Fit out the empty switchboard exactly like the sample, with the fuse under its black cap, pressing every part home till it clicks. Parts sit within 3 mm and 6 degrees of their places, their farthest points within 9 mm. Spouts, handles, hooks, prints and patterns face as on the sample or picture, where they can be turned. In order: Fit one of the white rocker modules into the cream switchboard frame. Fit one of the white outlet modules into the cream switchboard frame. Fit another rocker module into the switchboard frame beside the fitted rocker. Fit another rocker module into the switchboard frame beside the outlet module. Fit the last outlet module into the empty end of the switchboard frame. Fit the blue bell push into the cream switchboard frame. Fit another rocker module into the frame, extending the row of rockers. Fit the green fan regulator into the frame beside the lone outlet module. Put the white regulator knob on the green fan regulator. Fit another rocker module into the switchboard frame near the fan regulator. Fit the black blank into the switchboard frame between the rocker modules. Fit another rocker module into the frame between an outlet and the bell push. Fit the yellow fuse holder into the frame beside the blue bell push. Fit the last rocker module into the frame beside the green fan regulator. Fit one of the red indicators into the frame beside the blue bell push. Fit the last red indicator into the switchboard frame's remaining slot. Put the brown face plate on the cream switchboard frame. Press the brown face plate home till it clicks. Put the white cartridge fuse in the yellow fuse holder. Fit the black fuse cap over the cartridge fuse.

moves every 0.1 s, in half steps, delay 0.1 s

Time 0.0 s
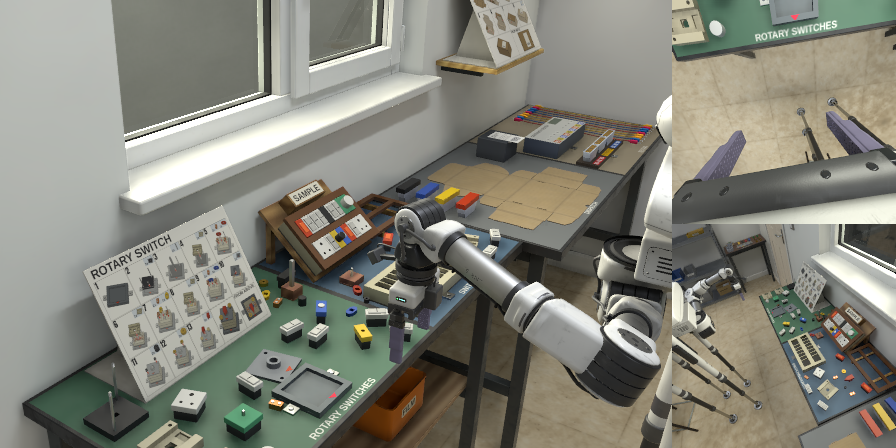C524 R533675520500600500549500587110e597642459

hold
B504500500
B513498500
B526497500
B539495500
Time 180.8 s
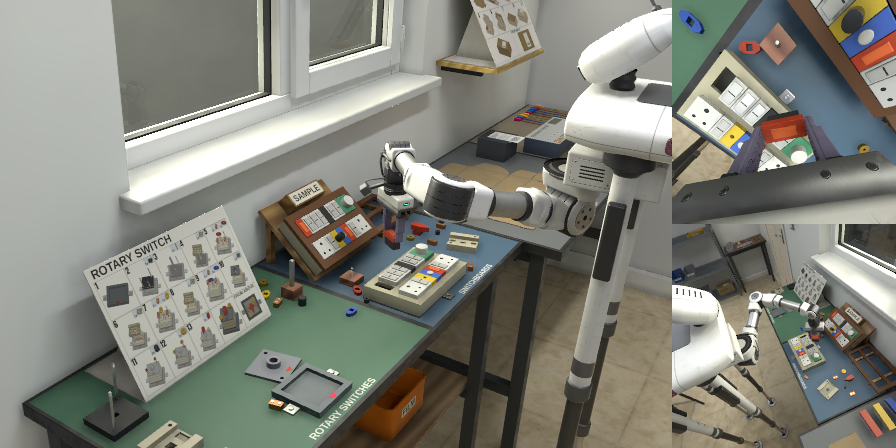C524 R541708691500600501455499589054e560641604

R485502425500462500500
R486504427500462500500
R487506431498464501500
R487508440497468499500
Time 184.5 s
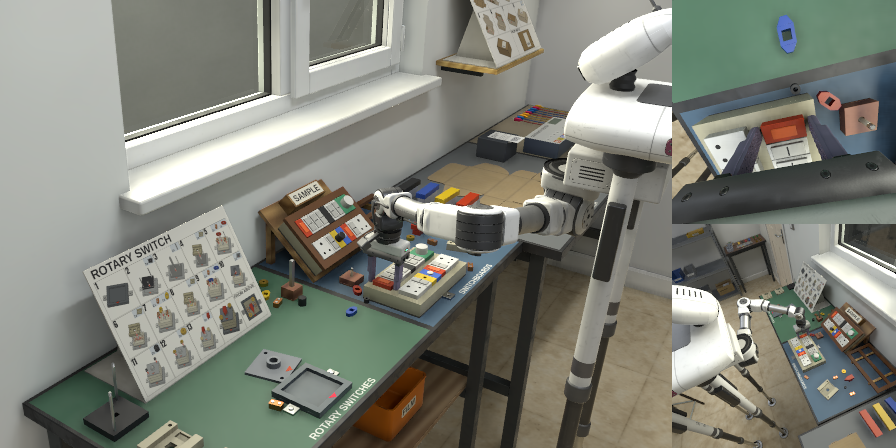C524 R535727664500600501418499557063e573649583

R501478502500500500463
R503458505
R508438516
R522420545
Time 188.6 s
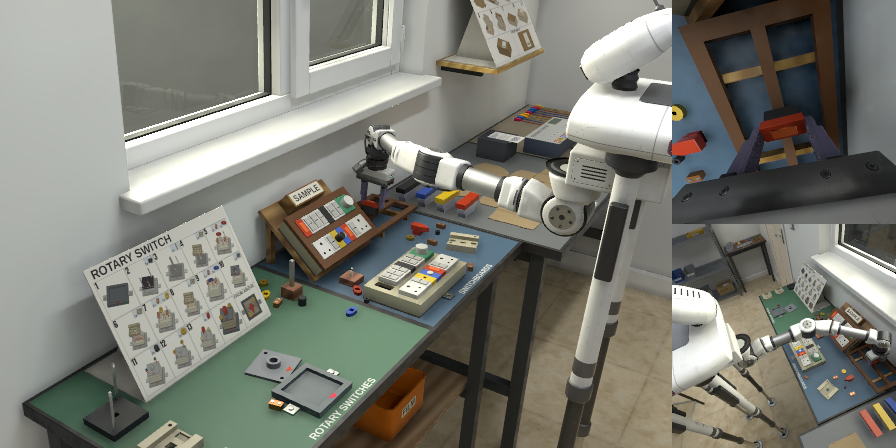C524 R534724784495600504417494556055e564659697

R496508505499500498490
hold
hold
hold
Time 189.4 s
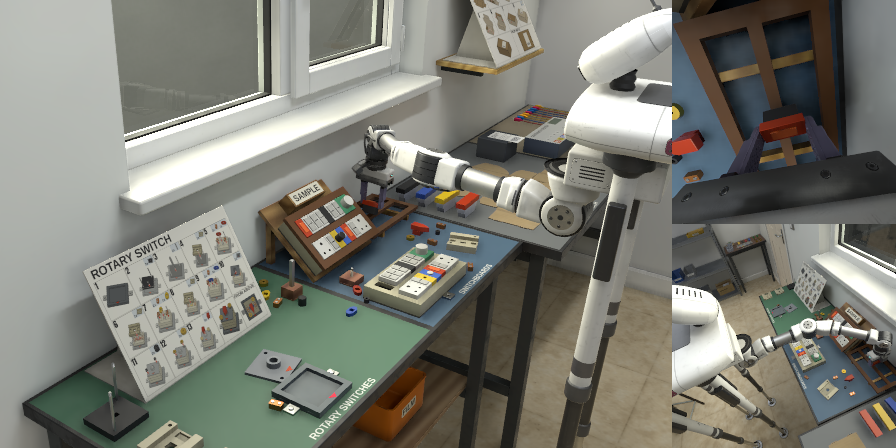C524 R534725785495600503417494556054e564659697

R509462469
R513462452
R516458446
R519444449501500497500
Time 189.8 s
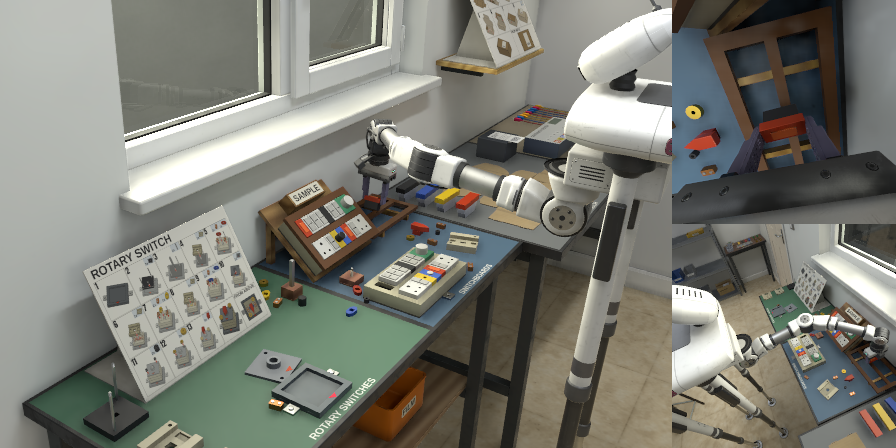C524 R536718779495600504417494556054e559653689

R523430453502500496500
R532448437506500494500
R539476414508500493500
R535494400508500490500
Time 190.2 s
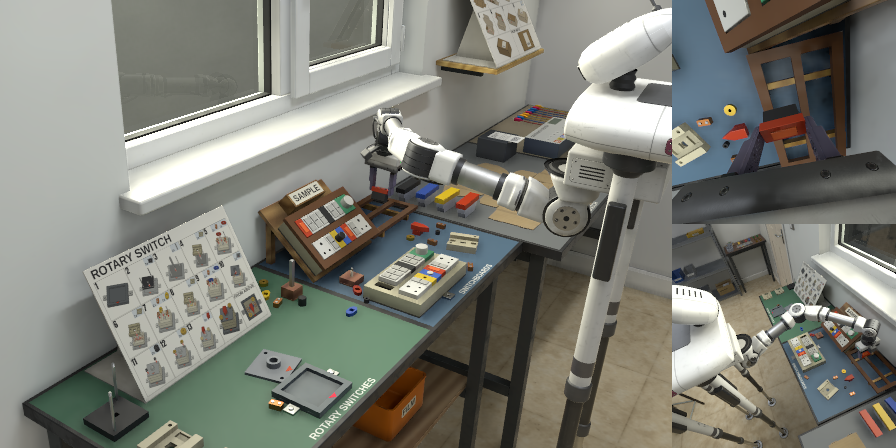C524 R541706768497600506417494556054e554645674

R528498395510500489500
R518500394512500488500
R510502392510500489500
R502502391510500489500
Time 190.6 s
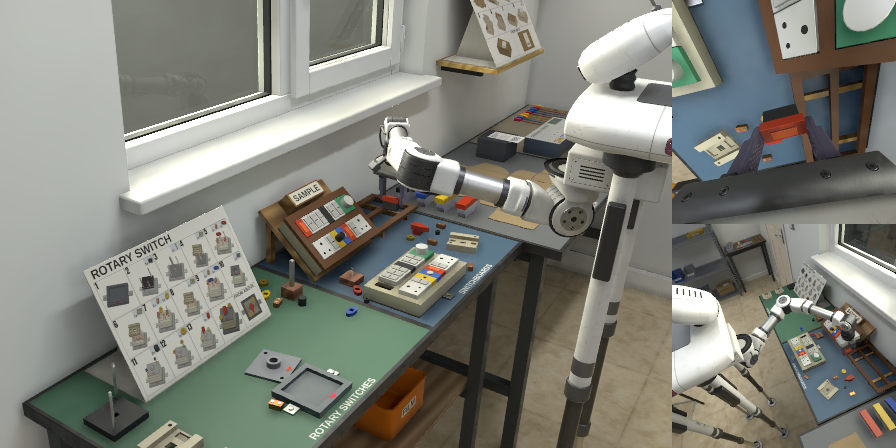C524 R546705746503599514417495555054e549643647

R498500392510500489500
R493500392510500489500
R489500392511500491500
R486500392513502490500
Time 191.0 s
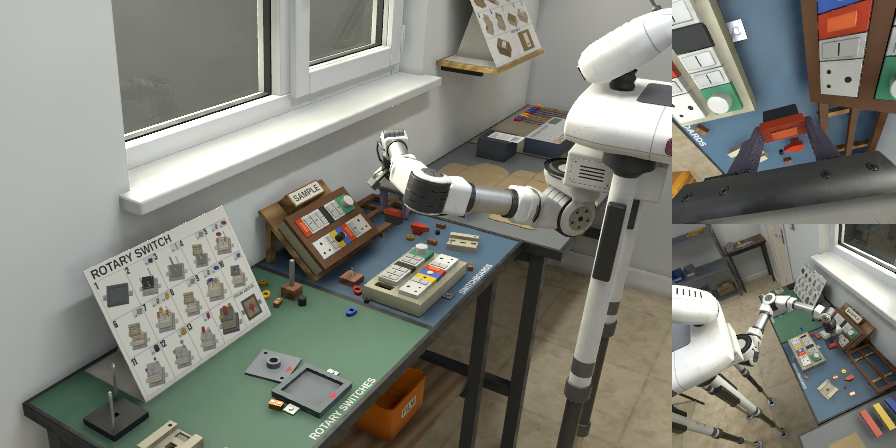C524 R546705723510597521417497555054e552646620

R485498393510502489500
R483500394510500489500
R481500395511500491500
R483500394511500491500
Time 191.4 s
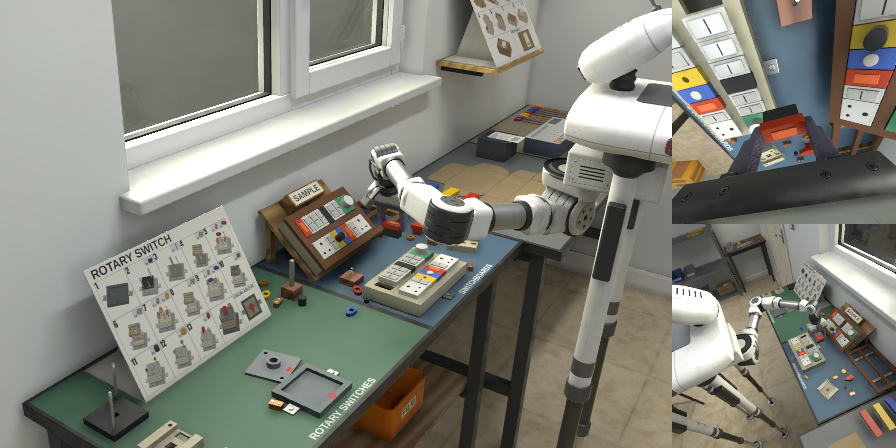C524 R542704700517594529417498555054e561653597

R481500395508500490500
R481506402508500490500
R483512410509500492500
R487520428508500493500
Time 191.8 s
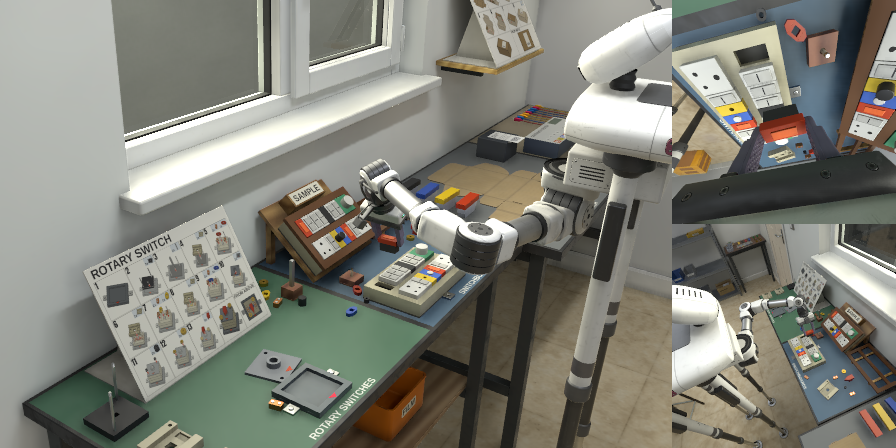C524 R538705679523590536417499555054e573660580

R490526445504500495500
R493536465502500496500
R495542475
R497538488
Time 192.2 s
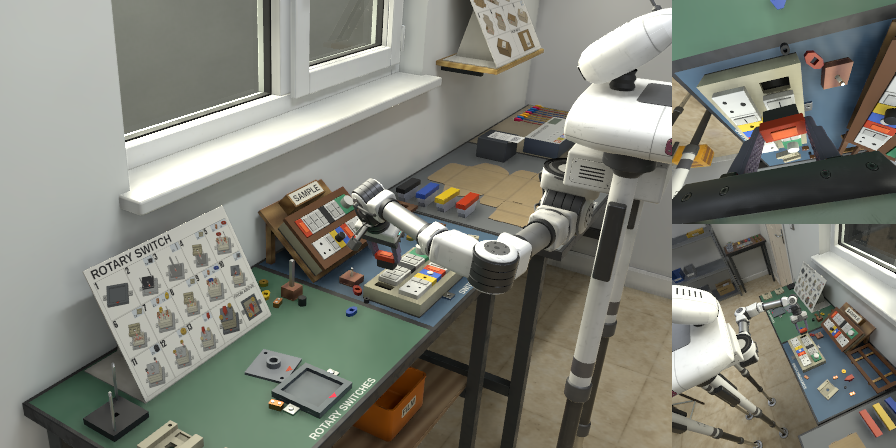C524 R536710666526588540416500555054e580667574

R500528496
hold
R501504502
R498500501
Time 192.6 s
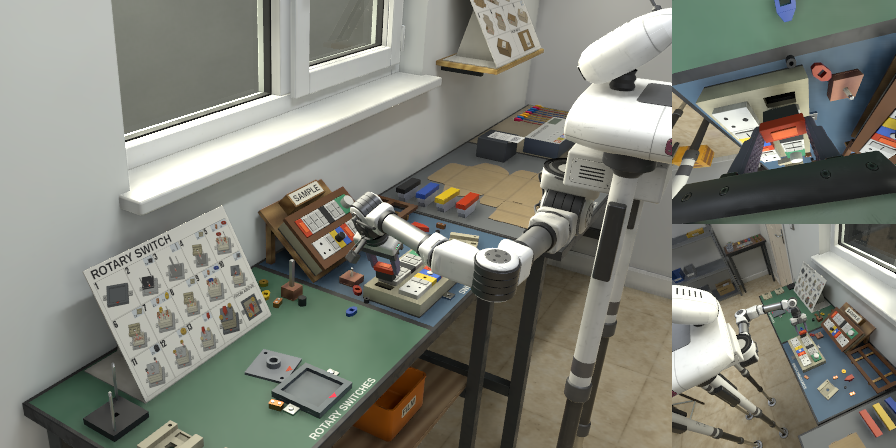C524 R536716664526588540416500555054e581670573

hold
R500500500
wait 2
R500506500501500502500
R501512502499500503500
R501518502
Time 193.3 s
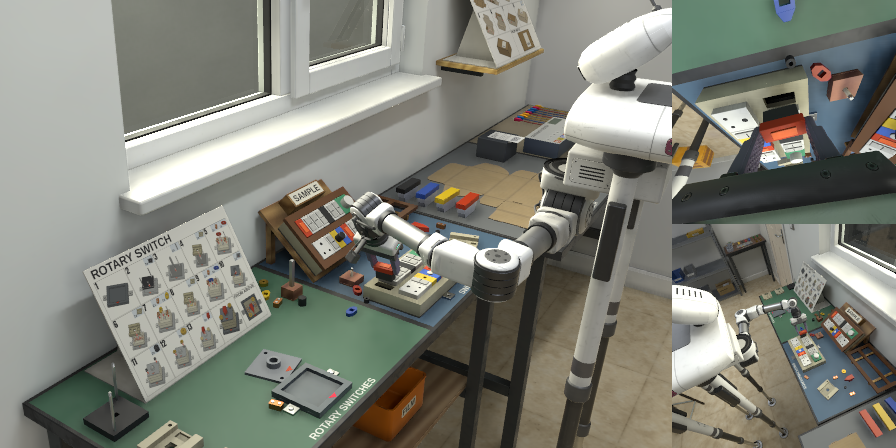C524 R536717665526588540416499555054e581670573

R500522500
R500524500
R500524500
R500524500
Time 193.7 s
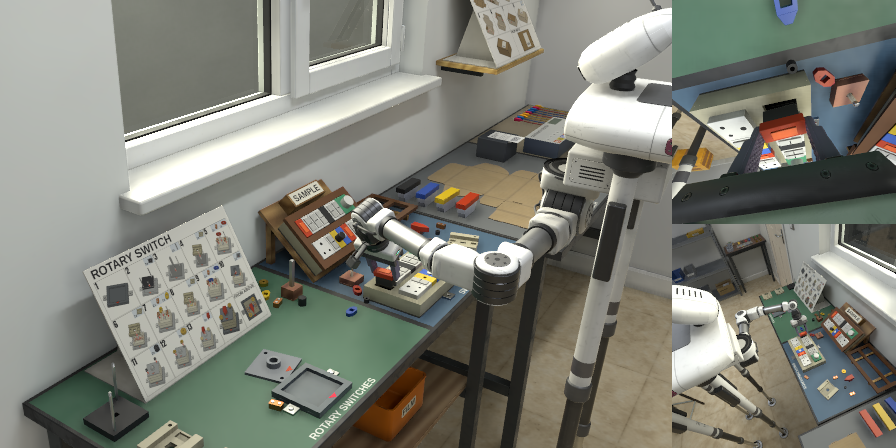C524 R536721665525588540416499555054e582672573

R500528500
R500538500
R500546500
R501554502
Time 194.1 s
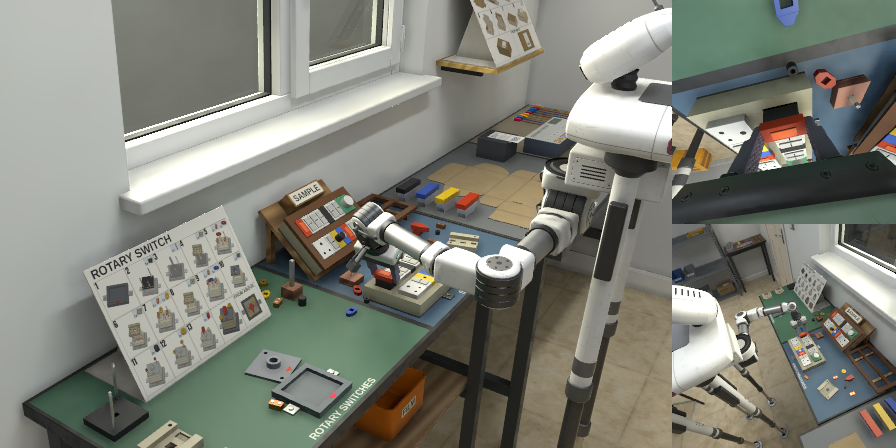C524 R536722664525587542417498555055e582674573

R502560503
R504556507
R507534512
hold
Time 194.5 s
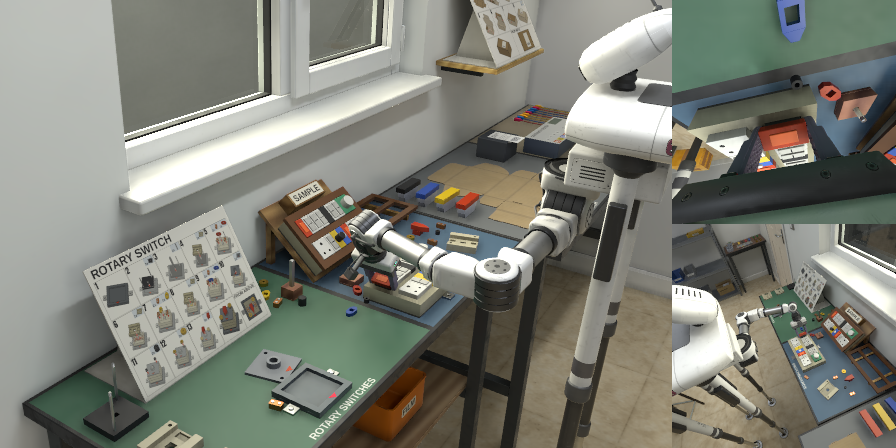C524 R535727663526587541416499555054e582675573

hold
R508516514
R509506515498502501510
R509504515498502501509
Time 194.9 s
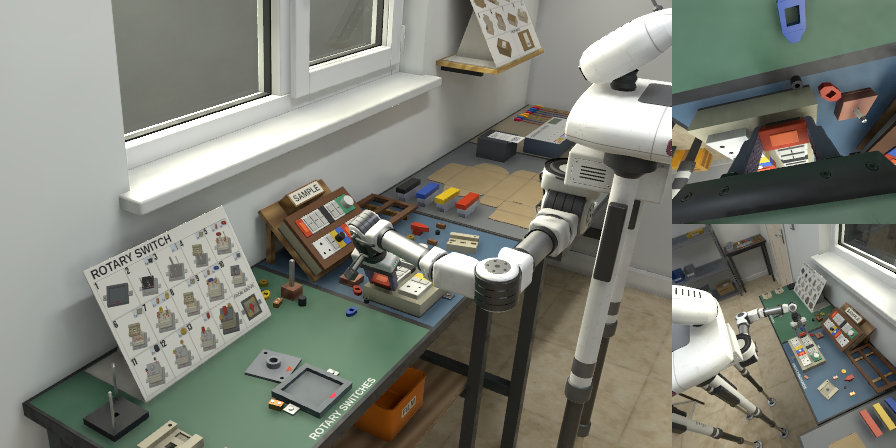C524 R535727663525588541416499554054e582675573

hold
R508504514
hold
hold
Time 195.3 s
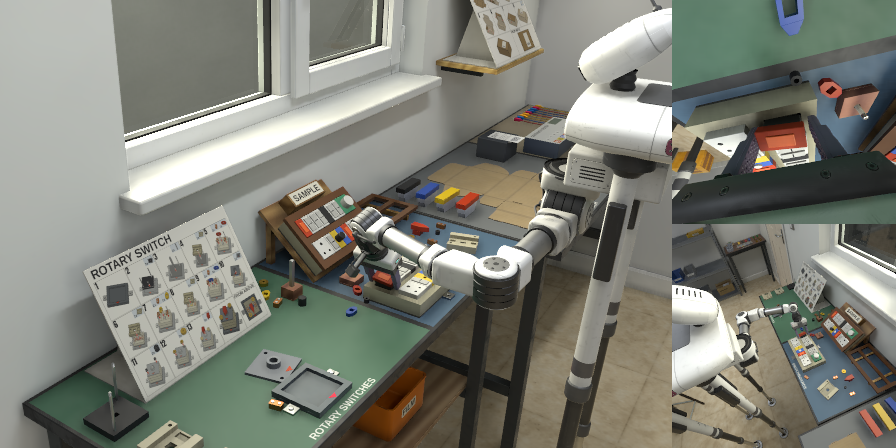C524 R536726664525589539417499555063e582674574

hold
R500490500
R500478500
R500464500498500501500
